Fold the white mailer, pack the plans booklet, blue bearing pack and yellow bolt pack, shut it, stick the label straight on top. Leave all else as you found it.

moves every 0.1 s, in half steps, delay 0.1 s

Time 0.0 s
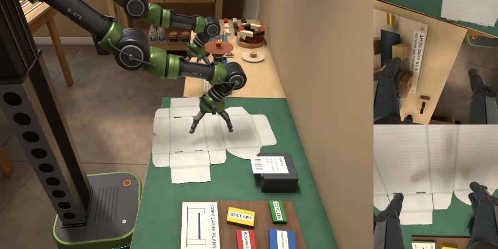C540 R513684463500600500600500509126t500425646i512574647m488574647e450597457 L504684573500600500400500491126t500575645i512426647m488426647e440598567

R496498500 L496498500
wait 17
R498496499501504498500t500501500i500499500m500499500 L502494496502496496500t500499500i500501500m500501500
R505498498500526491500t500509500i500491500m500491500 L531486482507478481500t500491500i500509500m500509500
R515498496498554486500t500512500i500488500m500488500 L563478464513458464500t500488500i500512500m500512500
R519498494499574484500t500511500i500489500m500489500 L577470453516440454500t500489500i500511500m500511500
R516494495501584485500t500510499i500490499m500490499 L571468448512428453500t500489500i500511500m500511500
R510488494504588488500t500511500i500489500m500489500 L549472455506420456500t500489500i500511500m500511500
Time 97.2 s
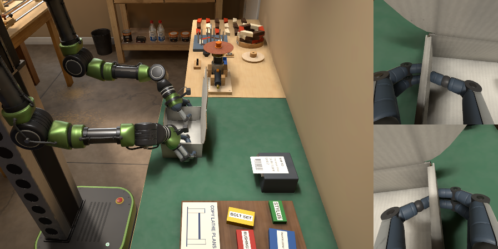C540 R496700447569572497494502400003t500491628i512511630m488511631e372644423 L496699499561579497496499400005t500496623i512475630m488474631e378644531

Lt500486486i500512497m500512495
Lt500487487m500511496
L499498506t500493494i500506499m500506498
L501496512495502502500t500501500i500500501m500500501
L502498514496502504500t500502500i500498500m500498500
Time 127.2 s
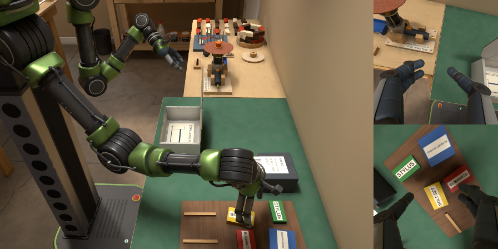C540 R540682368509599490423500436088t500447645i512552647m488552647e445644399 L483661551565576499502497400045t500532646i512470647m488470647e387669531

R591508438517638502500
R585508442515628501500
R561504459507590499500
R533502479502550496500
hold
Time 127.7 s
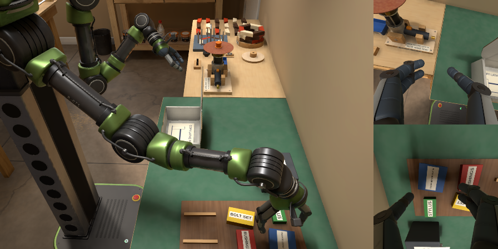C540 R555683358501600497400501503088t500447645i512552647m488552647e457630395 L484662551565576499502497400045t500532646i512470647m488470647e387669531

hold
hold
hold
hold
R497498501
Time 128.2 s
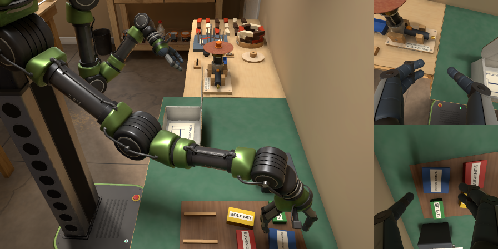C540 R556684358502600496400502509088t500447645i512552647m488552647e457630396 L483661551565576499502497400045t500532646i512470647m488470647e387669531

R497502501497500501500
R496524504485502504500
R495548506475506505500
R496560507472506506500
R497558505479504505500
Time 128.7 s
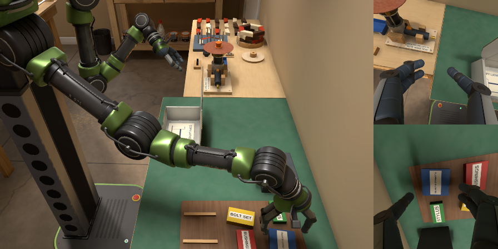C540 R555688358500599488401501510088t500447645i512552647m488552647e457632399 L483661551565576499502497400045t500532646i512470647m488470647e387669531

R498552504487502503500
R496544503t500505500i500495500m500495500
R497528501t500512500i500488500m500488500
Rt500512500i500488500m500488500
Rt500501500i500499500m500499500
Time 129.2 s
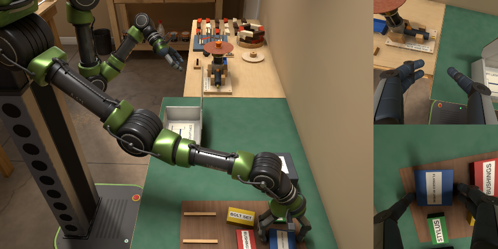C540 R555698358498598481401500512075t500454646i512545647m488546647e458632400 L483661551565576499502497400045t500532646i512470647m488470647e387669531

Rt500502500i500499500m500499500
Rt500506500i500496500m500497500
Rt500512499i500491500m500492500
hold
R497492501t500510499i500490499m500490499
